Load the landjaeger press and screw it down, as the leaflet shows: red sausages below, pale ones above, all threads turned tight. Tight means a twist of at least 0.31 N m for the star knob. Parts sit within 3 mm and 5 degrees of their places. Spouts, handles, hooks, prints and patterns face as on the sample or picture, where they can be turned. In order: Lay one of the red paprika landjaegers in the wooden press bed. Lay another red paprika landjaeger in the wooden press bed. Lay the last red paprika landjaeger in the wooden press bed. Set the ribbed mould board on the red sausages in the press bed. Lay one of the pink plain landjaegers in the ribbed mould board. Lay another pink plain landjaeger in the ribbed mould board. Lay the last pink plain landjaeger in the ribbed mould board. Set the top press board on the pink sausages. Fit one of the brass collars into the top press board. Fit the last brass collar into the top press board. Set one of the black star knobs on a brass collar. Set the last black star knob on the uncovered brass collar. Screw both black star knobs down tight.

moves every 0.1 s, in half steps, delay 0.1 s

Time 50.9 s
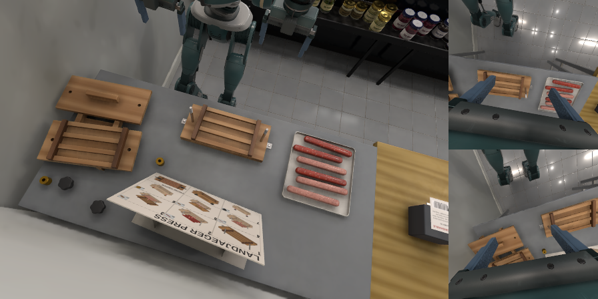C569 R462632394500600500593500464110e409590446 L548630378499600500593501463110e605588426

hold
B502502501
B507506503
B514512506
B520517509
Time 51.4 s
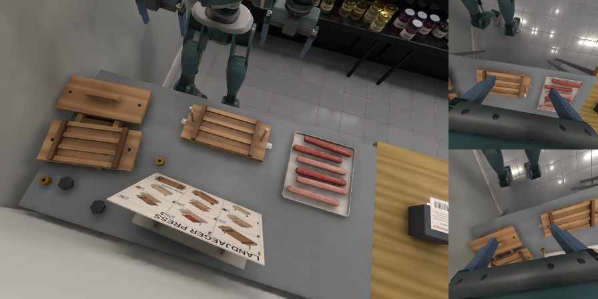C569 R464632391500600499594500465110e410590445 L549630376499600500593501464110e606588424

B526523512
B531527514
B535531515
B537533517
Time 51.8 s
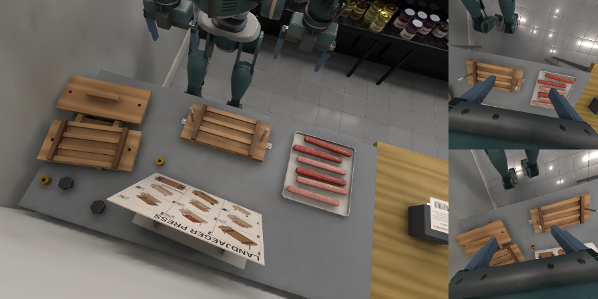C569 R473632375500600500595500468110e417589428 L559630362499600500595501467110e613588414

B539535518
B540536518
B540535518
B538534517
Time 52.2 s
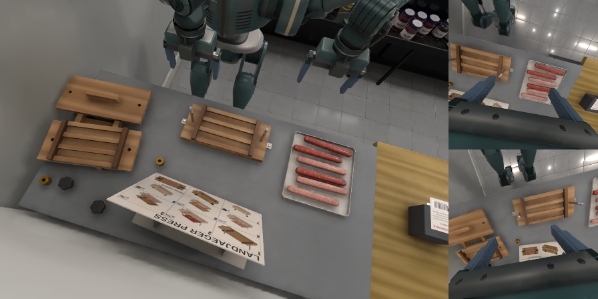C569 R488632351500600500596500473110e429589402 L575630343499600500596501473110e625588399

B535531516
B531528514
B527523512
B521519510
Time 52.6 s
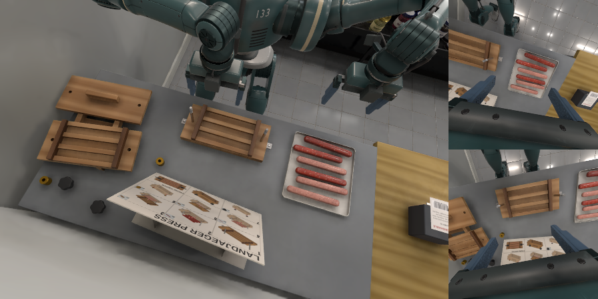C569 R502632332500600500598500478110e441590378 L589631328499600500597501477110e637588385

B515513507
B508507504
hold
hold
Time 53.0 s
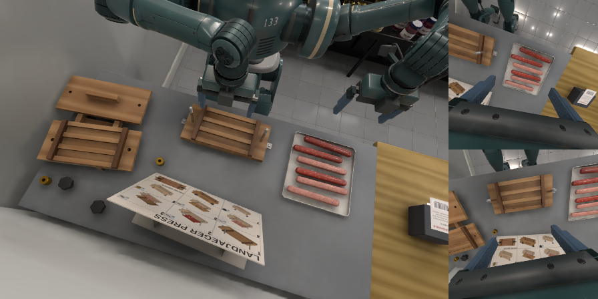C569 R508632324500600500598500480110e446590368 L594631322499600500598501479110e643588379

hold
hold
hold
hold
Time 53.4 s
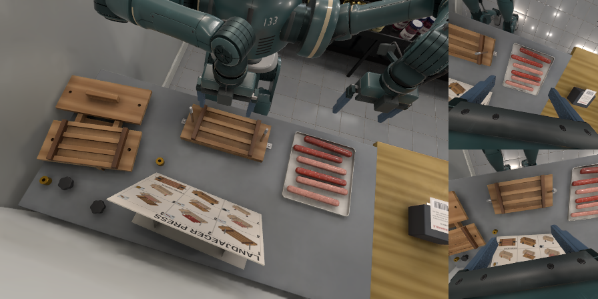C569 R507632325500600500598500480110e446590368 L594630323499600500598501479110e642588380

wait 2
L502502496497500501500
L502502492495500502500
L504502487491500505500e505502509
L505504480488500506500e506502514
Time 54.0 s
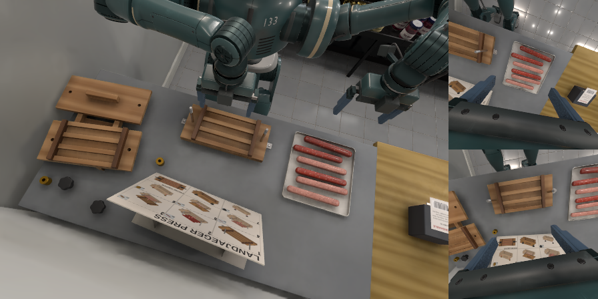C569 R507632325500600500598500480110e446590368 L594631322498600497598501479110e643588380

L504504478484500506500e509506513
L507504472480502508500e514508518
L508504469478502509500e515510520
L508504464473502509500e516514521
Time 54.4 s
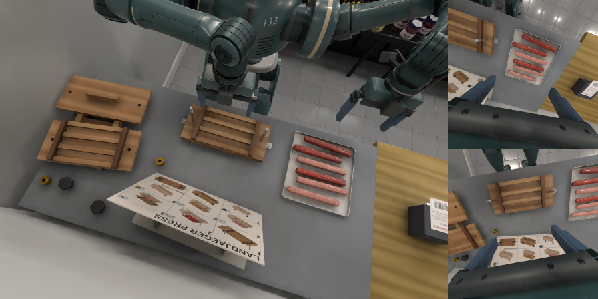C569 R507632325500600500598500480110e446589368 L596632316492598484597504478110e645589383

L508502460471504510500e517516524
L509498458468506511500e517518524
L508494455466506510500e519522525
L507490452462508510500e520524523
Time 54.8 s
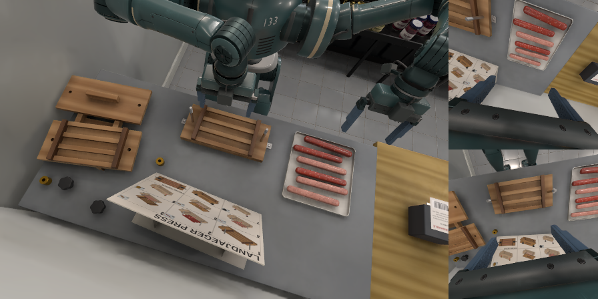C569 R507632325500600500598500480110e446590368 L598632307484591462596506474110e649593388

L505488453459510511500e521528526
L501482456456512512500e521532526
L496478458455514511500e520534523
L490470460451516510500e520536518
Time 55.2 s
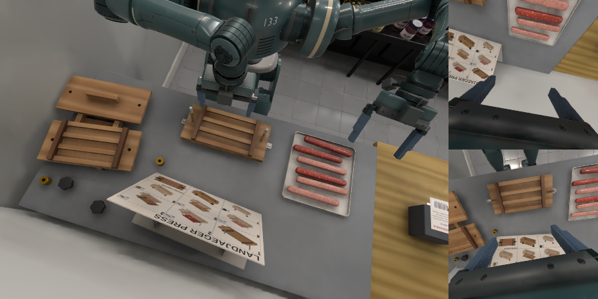C569 R507632325500600500598500480110e446590368 L599628297472573438593505464110e653599393

L483464465448518511500e519540516
L478452472443520508500e517540515
L481432475436522500500e515538514
L487406481425522491500e513536511
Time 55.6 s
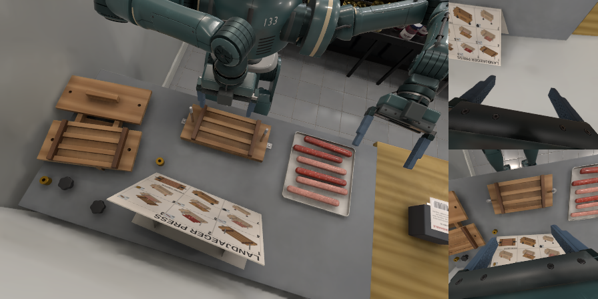C569 R507632325500600500598500480110e446589368 L595619290458540419587492451110e657607397

L495388491414520481500e511534510
L495390506408518469500e510534507
L489406519408514460500
L478424532411512455500
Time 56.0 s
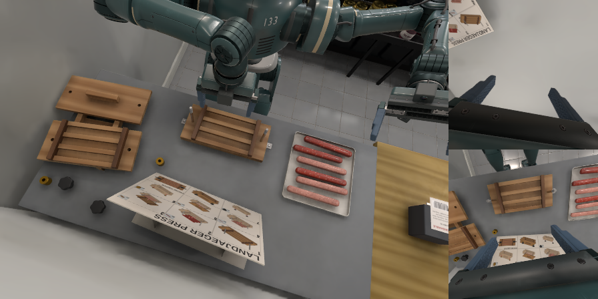C569 R507632325500600500598500480110e446589368 L593594290447488416570439464110e660617399

L467436546412512453500e508538493
L456450559412512453500e507542486
L447468570412514451500e503532484
L440486578413516450500e503530484
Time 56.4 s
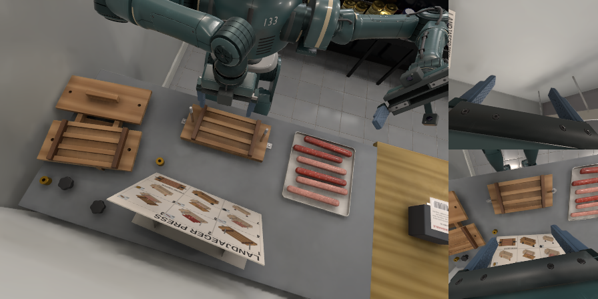C569 R507632325500600500598500480110e446589368 L585583300432463437544410506110e661623397

L435506584413518450500e502528481
L434528586413520450500e501524479
L437548585416522449500e499520475
L441564585418526449500e498514472
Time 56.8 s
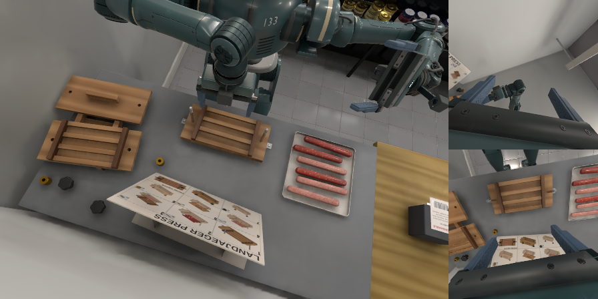C569 R507632325500600500598500480110e446590368 L571586319411463474514422561110e661629393

L449580578422528449500e497512474
L460596570423530448500e497510474
L474606559427532449500e497508474
L488610548431532449500
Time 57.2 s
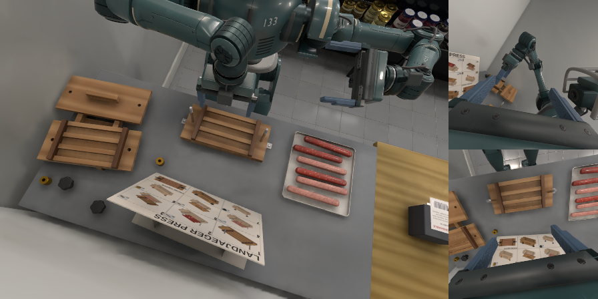C569 R507632325500600500598500480110e446590368 L561605336400496508509467594110e661631387

L501612536436532449500
L514610522440534449500
L528604511445534449500e492498474
L538594500449532449500e492498474
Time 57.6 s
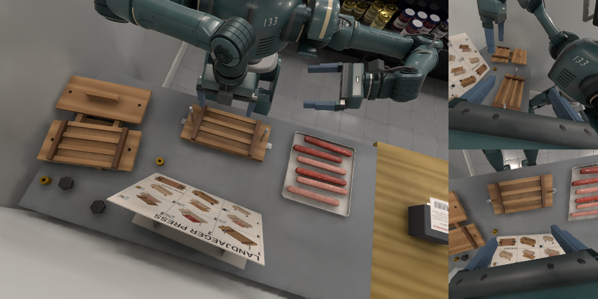C569 R507632325500600500598500480110e446590368 L562630342412541523529508596110e659632382

Re500498500 L546586493455530450500e493488481
L553576486460528450500e491488482
L566574478458530444500e493484483
Re502498501 L568560475463528447500e493484483
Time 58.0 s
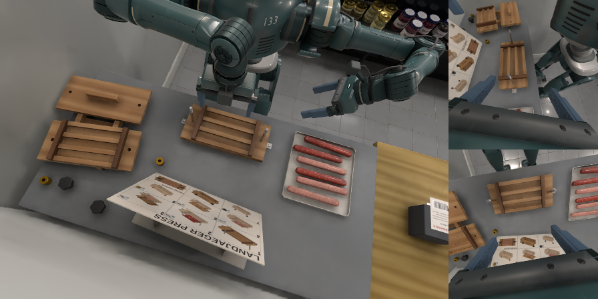C569 R507632325500600500598500480110e446589368 L574649340443580519557522579110e658630377

L561542474472522456500e492488485
L557528474477518460500e494490488
L554520475482516465500e494488490
L551512478485514466500e495486491
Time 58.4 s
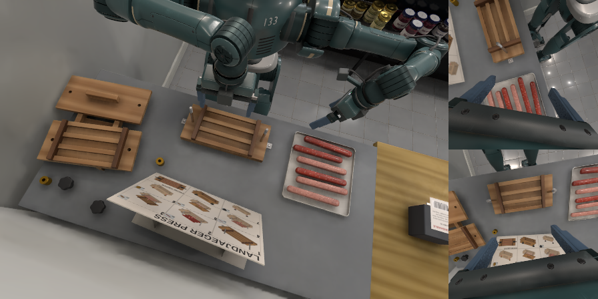C569 R507632325500600500598500480110e446589368 L587656334473596510574514565110e657628374

L545506480486512469500
L539504483488508474500
L533502487492506480500
L525500490494506484500
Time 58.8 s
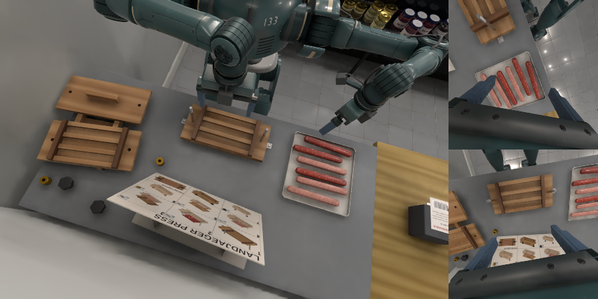C569 R507632325500600500598500480110e446589368 L595657331491600503580505560110e656626373

L518498491495504487500
L512498494495502491500
hold
hold
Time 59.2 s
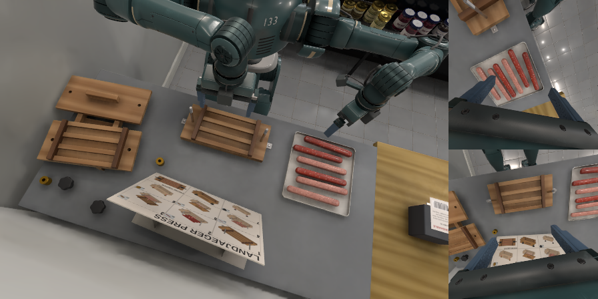C569 R507632325500600500598500480110e446589368 L599657329500600500582500557110e656626372

hold
R479510512 L501514503500490500460
R456522528500502500500 L504528506500478500460
R437532539 L504536511500470500460
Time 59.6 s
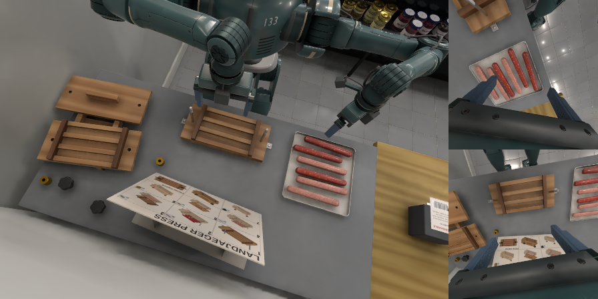C569 R504633327500600500598500480110e444589369 L599659330500600500579500562100e656626373

R427538545500504500500 L506542512500464500460
R422540547 L507544512500462500460
R421538549500502500500 L507546512500462500460
R424538552502504501500e430524558 L506544512500464500462
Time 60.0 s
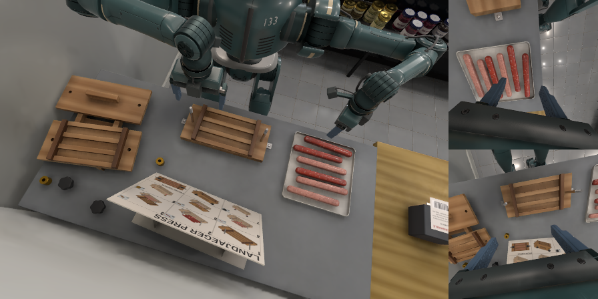C569 R488641336500600499597500477110e427594377 L600668332500600500559500581064e658630377

R428540557502504501500 L506542512500466500500
R433536561 L506534510500472500500
R434536564500502500500 L504524506500480500500
R435536566500504500500 L500512504500490500500
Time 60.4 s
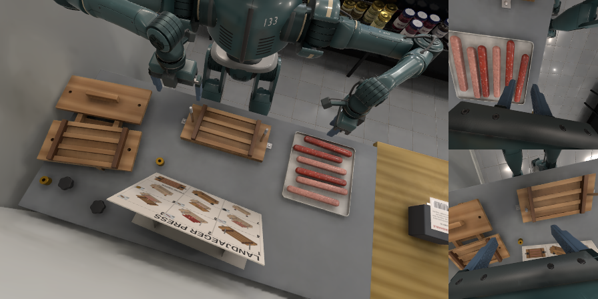C569 R472650349500600499597500475110e412601391 L602677334500600500538500592031e659633381

R437536567502504501500e449542582
R438534565502504501500e458546584
R444530562e466550581
R454526549e476542568
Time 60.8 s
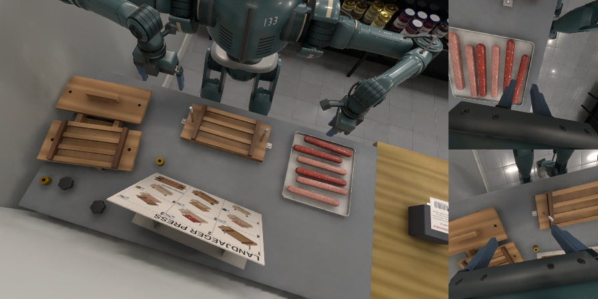C569 R458658364501600499596499472110e400612409 L601678335500600500536500593031e659633382

R468518534500502500500
R484510519
hold
hold
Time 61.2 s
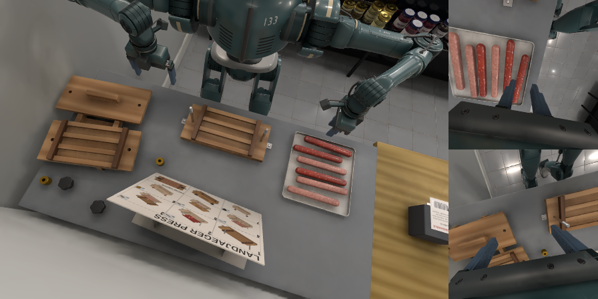C569 R452661370501600499596499472110e396619421 L601678335500600500536500593031e659633382

hold
hold
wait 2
L514520494
L528540487
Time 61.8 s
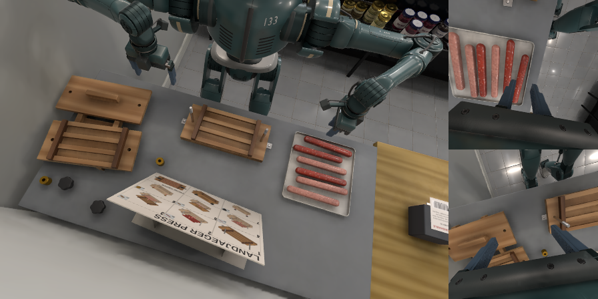C569 R452661370501600499596499472110e396619420 L602678334500600500536500593031e659633382

L536554484
L536560484
L528558487
L518550491
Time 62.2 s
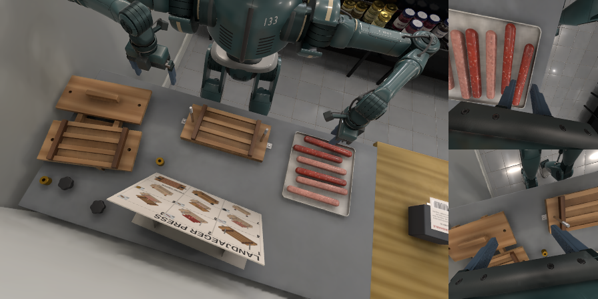C569 R452661370501600499596499472110e396619420 L609690331500600500536500593031e660635386

L509544495
L505542498
L503540499
L500536500
